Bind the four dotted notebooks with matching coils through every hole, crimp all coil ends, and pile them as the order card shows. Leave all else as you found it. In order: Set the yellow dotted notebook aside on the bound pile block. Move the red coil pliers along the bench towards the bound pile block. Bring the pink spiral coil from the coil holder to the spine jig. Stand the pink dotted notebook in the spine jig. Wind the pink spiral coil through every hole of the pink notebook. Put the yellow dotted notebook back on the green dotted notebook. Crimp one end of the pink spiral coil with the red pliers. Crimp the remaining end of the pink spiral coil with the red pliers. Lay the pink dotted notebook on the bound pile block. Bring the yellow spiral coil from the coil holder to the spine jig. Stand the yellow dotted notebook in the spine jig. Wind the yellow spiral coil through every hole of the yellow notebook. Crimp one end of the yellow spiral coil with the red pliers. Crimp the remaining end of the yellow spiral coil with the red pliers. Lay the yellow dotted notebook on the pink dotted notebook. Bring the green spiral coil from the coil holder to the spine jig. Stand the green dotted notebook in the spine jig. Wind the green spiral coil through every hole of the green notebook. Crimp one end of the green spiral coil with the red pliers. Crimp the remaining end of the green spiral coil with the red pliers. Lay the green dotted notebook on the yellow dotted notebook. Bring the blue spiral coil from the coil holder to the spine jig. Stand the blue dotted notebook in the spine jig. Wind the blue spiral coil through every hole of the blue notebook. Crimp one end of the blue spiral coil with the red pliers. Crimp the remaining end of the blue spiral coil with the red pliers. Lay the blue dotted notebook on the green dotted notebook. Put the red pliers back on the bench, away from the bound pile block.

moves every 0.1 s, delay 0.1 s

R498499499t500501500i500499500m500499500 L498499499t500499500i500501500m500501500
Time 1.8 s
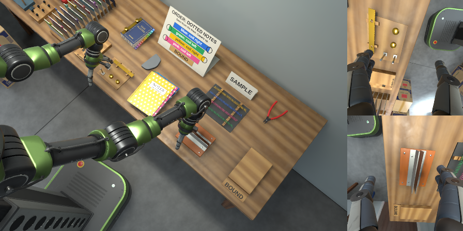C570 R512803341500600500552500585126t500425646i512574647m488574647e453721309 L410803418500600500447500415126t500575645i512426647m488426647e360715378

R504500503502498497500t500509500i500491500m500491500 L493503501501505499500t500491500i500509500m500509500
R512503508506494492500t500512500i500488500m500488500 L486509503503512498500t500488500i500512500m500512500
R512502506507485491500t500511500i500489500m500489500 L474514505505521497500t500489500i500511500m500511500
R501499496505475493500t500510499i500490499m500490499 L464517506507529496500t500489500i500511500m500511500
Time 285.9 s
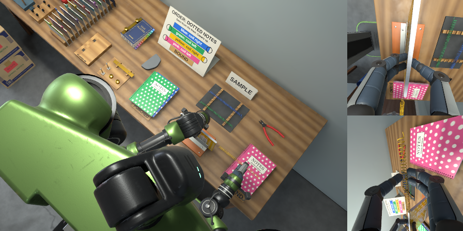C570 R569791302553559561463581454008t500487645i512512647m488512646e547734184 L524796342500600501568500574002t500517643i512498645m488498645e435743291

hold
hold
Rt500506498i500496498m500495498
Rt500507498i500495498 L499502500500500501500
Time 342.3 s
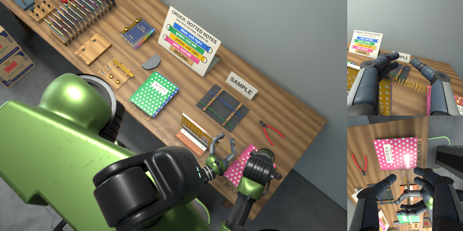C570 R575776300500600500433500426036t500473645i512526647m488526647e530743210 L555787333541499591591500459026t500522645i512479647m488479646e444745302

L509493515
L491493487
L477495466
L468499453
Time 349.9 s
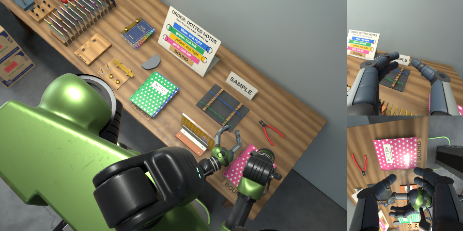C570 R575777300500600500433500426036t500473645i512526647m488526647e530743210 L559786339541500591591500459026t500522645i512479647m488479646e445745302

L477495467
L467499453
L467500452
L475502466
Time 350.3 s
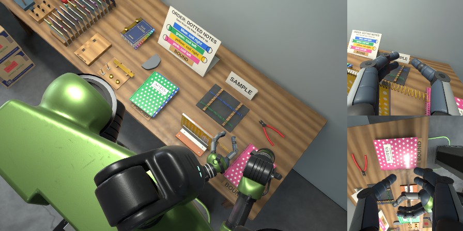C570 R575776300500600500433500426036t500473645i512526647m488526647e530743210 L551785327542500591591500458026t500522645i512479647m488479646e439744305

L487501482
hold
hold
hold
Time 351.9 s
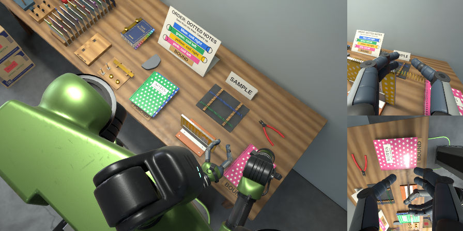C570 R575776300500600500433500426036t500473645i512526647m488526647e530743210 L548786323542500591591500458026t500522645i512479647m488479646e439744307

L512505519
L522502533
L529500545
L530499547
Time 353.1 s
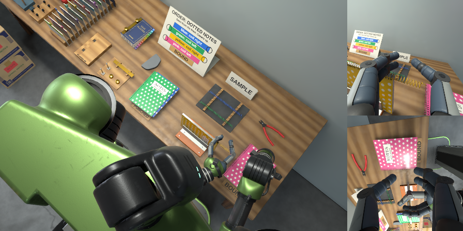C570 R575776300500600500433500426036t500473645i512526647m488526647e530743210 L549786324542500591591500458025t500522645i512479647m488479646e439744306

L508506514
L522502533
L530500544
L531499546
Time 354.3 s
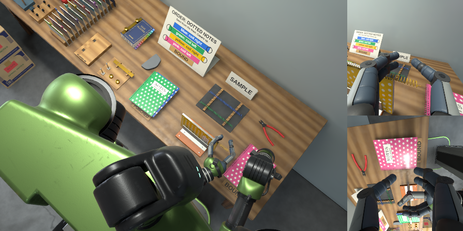C570 R575776300500600500433500426036t500473645i512526647m488526647e530743210 L549786324542500591591500458026t500522645i512479647m488479646e439744306

L508506513
L522502532
L530500545
L531499547
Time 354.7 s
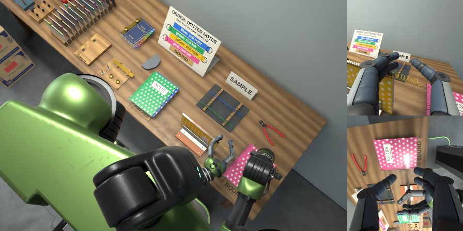C570 R575776300500600500433500426036t500473645i512526647m488526647e530743210 L554787331541500591591500459026t500522645i512479647m488479646e442745304

L522497534
L509493514
L491493487
L477494466
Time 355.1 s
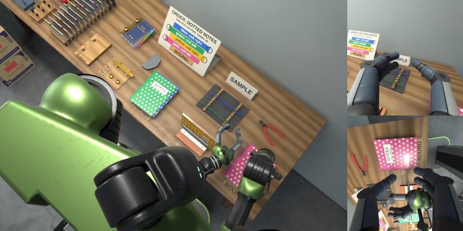C570 R575777300500600500433500426036t500473645i512526647m488526647e530743210 L559785339541500591591500459026t500522645i512479647m488479646e444745302

L467499453
L467502452
L476506467
L491507487
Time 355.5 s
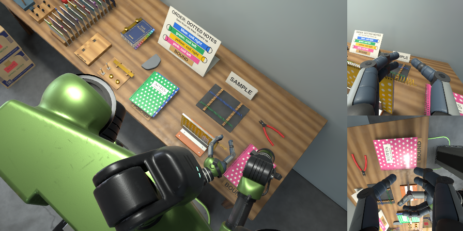C570 R575776300500600500433500426036t500473645i512526647m488526647e530743210 L549786324542500591591500458026t500522645i512479647m488479646e439744306

L509506514
L522502533
L530500545
L530499546
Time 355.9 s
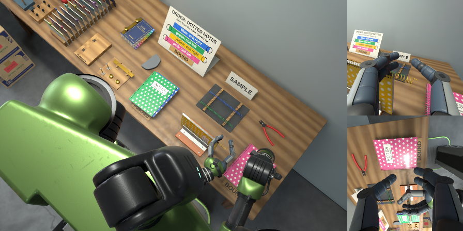C570 R575776300500600500433500426036t500473645i512526647m488526647e530743210 L554787332541500591591500459026t500522645i512479647m488479646e442745304

L522497534
L509493515
L491493488
L477494466
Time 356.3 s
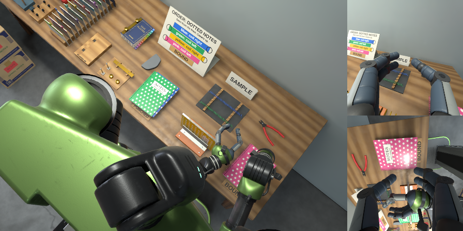C570 R575777300500600500433500426036t500473645i512526647m488526647e530743210 L559785339541500591591500459026t500522645i512479647m488479646e444745302

L467499452
L467501451
L475502465
hold
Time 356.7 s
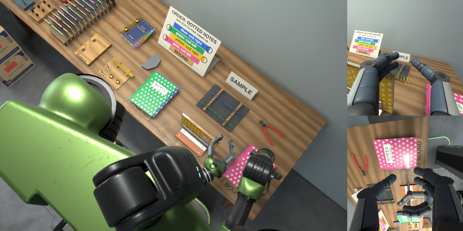C570 R575776300500600500433500426036t500473645i512526647m488526647e530743210 L549785324542500591591500458026t500522645i512479647m488479646e439744307

hold
hold
hold
hold
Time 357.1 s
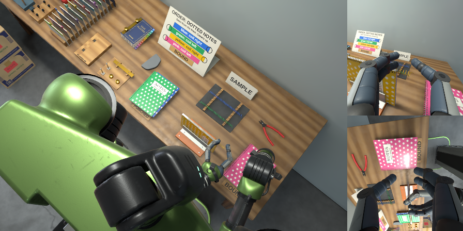C570 R575776300500600500433500426036t500473645i512526647m488526647e530743210 L548786323541500591591500459026t500522645i512479647m488479646e439744307

hold
hold
hold
hold
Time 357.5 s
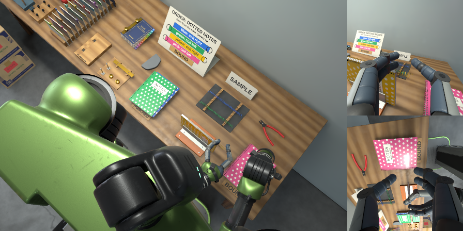C570 R575776300500600500433500426036t500473645i512526647m488526647e530743210 L548786323541500591591500459026t500522645i512479647m488479646e439744307

hold
hold
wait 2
L501504501
L503507505
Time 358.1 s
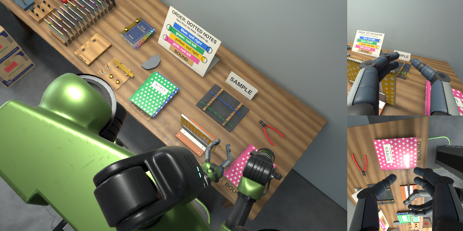C570 R575776300500600500433500426036t500473645i512526647m488526647e530743210 L548786323541500591591500459026t500522645i512479647m488479646e439744307

L512506518
L522502533
L530500544
L531499547
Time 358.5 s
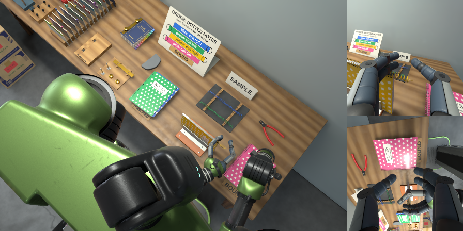C570 R575776299500600500433500426036t500473645i512526647m488526647e530743210 L554787331541500591591500459026t500522645i512479647m488479646e442745304

L522497534
L509493515
L491493488
L477495467
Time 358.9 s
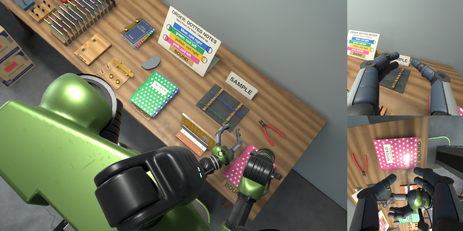C570 R575777300500600500433500426036t500473645i512526647m488526647e530743210 L559785339541500591591500459026t500522645i512479647m488479646e444745302

L468499453
L467502452
L477505467
L491507488
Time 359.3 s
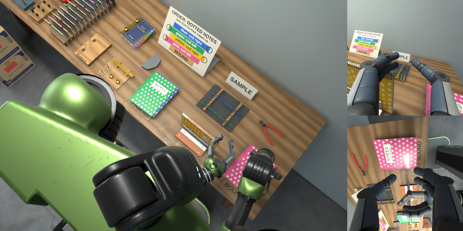C570 R575776300500600500433500426036t500473645i512526647m488526647e530743210 L549786324542500591591500458025t500522645i512479647m488479646e439744307

L509506514
L522503533
L530500544
L530499546
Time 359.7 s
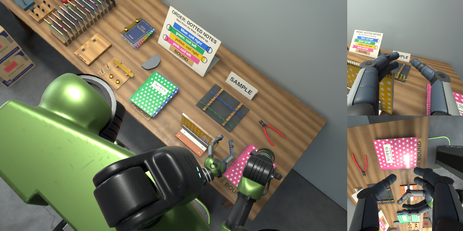C570 R575776300500600500433500426036t500473645i512526647m488526647e530743210 L554787331541500591591500459026t500522645i512479647m488479646e442745304

L521497534
L509494515
L492493488
L478494467
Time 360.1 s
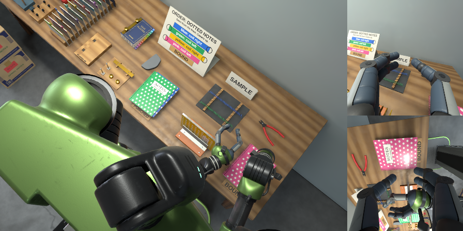C570 R575777300500600500433500426036t500473645i512526647m488526647e530743210 L559786339541500591591500459026t500522645i512479647m488479646e444745302

L468499453
L466502452
L476506467
L491507488
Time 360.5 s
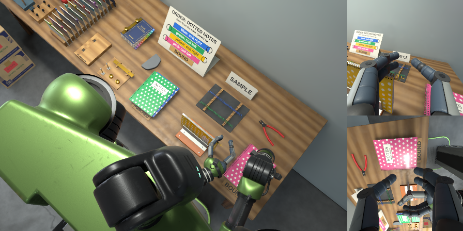C570 R575776300500600500433500426036t500473645i512526647m488526647e530743210 L549786324542500591591500458025t500522645i512479647m488479646e439744307

L509506514
L522502533
L530500545
L531499547
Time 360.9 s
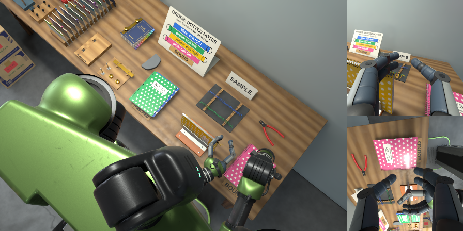C570 R575776300500600500433500426036t500473645i512526647m488526647e530743210 L554787331541500591591500459026t500522645i512479647m488479646e441745304

L522497534
L509494515
L491493488
L477495466
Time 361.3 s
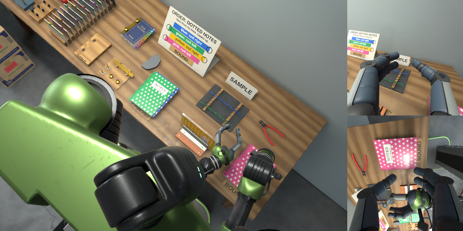C570 R575777300500600500433500426036t500473645i512526647m488526647e530743210 L559786339541500591591500459026t500522645i512479647m488479646e444745302

L468499453
L467502452
L477505467
L491507487
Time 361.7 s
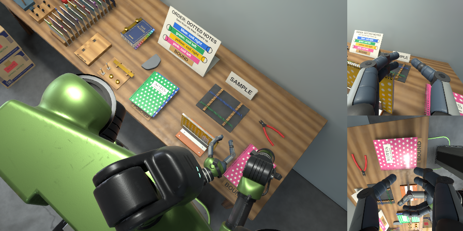C570 R575776300500600500433500426036t500473645i512526647m488526647e530743210 L549786324542500591591500458025t500522645i512479647m488479646e439744306

L509506513
L522502533
L530500545
L530499547
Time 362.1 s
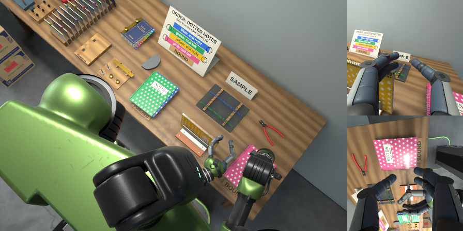C570 R575776300500600500433500426036t500473645i512526647m488526647e530743210 L554787331541500591591500459026t500522645i512479647m488479646e442745304

L522497534
L509494515
L491493488
L477495466
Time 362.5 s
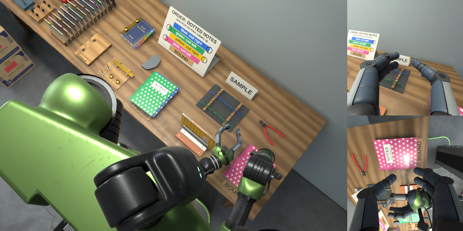C570 R575777300500600500433500426036t500473645i512526647m488526647e530743210 L559786339541500591591500459026t500522645i512479647m488479646e444745302

L468499453
L467501452
L475502466
L487501482
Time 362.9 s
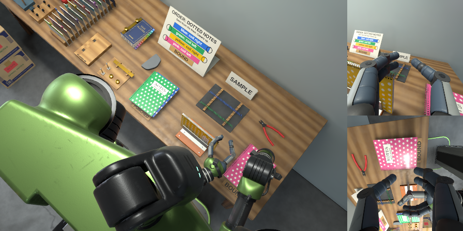C570 R575776300500600500433500426036t500473645i512526647m488526647e530743210 L549786324542500591591500458025t500522645i512479647m488479646e439744307

hold
L499500499
hold
hold
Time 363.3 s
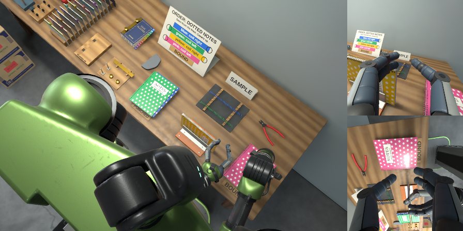C570 R575776300500600500433500426036t500473645i512526647m488526647e530743210 L548786323541500591591500459025t500522645i512479647m488479646e439744307

hold
hold
hold
hold
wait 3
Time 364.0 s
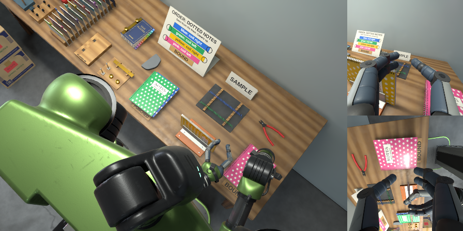C570 R575776300500600500433500426036t500473645i512526647m488526647e530743210 L548786323541500591591500459025t500522645i512479647m488479646e439744307

hold
L501503501
L503506504
L507505511
L511502517
L509501515
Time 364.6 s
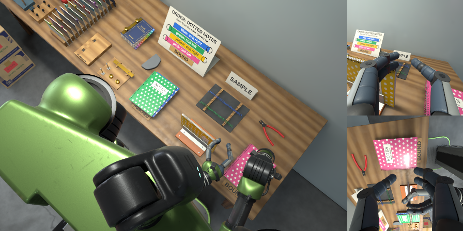C570 R575776300500600500433500426036t500473645i512526647m488526647e530743210 L550787326541500591591500459025t500522645i512479647m488480646e440744306

L505500509
L501496502
L498493498
L493494489m500499501
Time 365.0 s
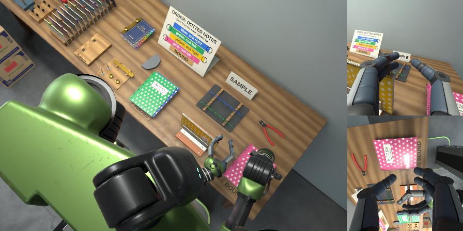C570 R575776300500600500433500426036t500473645i512526647m488526647e530743210 L551786328541500591591500459025t500522645i512479647m488479646e440744305

L488497482
L488500483
L492500490
L497500496m500501499
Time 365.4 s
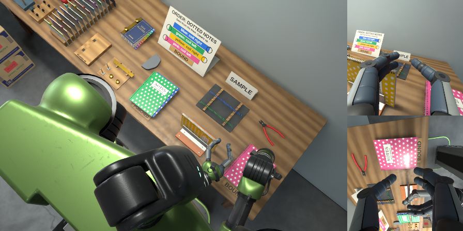C570 R575776300500600500433500426036t500473645i512526647m488526647e530743210 L548786323542500591591500458026t500522645i512479647m488478647e439744307

hold
hold
hold
hold
L497498501494499495500t500503500i500497500m500497500
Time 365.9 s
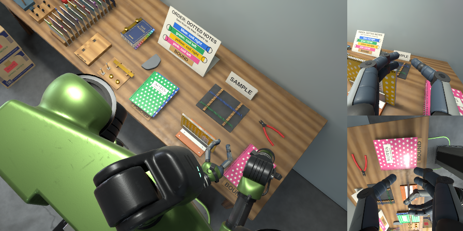C570 R575776300500600500433500426036t500473645i512526647m488526647e530743210 L548786323541500591591500459025t500522645i512479647m488479646e439744307

L494497503487498489500
L490495505478496482500t500503500
L488494507472495477500
L486492508468494474500m500499500
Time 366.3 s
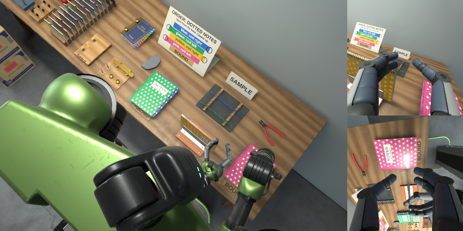C570 R575776300500600500433500426036t500473645i512526647m488526647e530743210 L546785324539509591591482463031t500525645i512477647m488477646e436744308

L485492509466493472500
L485492509466493472500
L484492509466493472500
L484492510466493472500
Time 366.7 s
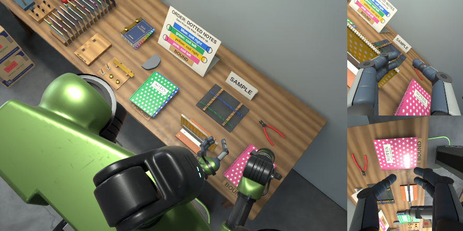C570 R575776300500600500433500426036t500473645i512526647m488526647e530743210 L541783327539532586581443484032t500525645i512476647m488476646e430742310

L484492510465493472500
L484493510465493472500
L484493511465493474500
L484495514463492484500
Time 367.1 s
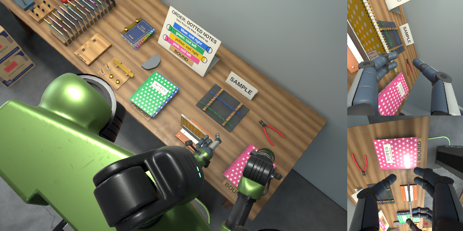C570 R575776300500600500433500426036t500473645i512526647m488526647e530743210 L536781330547551572558421518032t500525645i512476647m488476646e421739311

L484498516461492496500
L486500517464493509500
L488501515468496517500
L492501515471499522500
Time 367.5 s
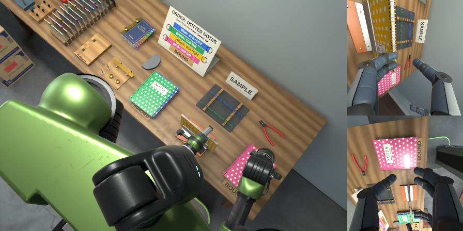C570 R575776300500600500433500426036t500473645i512526647m488526647e530743210 L531782335543576549552435556032t500525645i512476647m488476646e413736302

L493501515472500524500
L494502515472501525500
L494505515472501525500
L494510513474502523500
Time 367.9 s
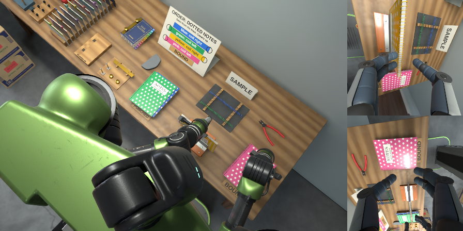C570 R575776300500600500433500426036t500473645i512526647m488526647e530743210 L527783340518596521563472572032t500525645i512476647m488476646e426741292

L496519509481502516500
L497528504489502509500
L498533500
L498533499
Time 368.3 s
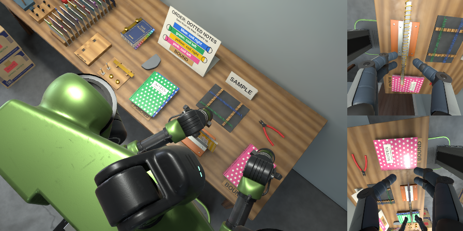C570 R575777300500600500433500426036t500473645i512526647m488526647e530743210 L526790343501600500567499574032t500525645i512476647m488476646e436744292

L499532499
L499528499t500495500i500505500m500504500
L500518499
Li500505500m500504500
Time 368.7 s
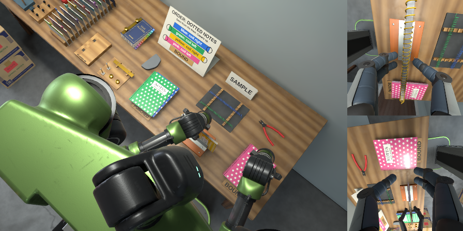C570 R575776300500600500433500426036t500473645i512526647m488526647e530743210 L526800343501600500567500574028t500523645i512478647m488478646e436743292

Lt500495500i500506500m500504500
L499500499t500495500i500505500m500504500
Li500506500m500504500
Lt500495500i500506500m500504500
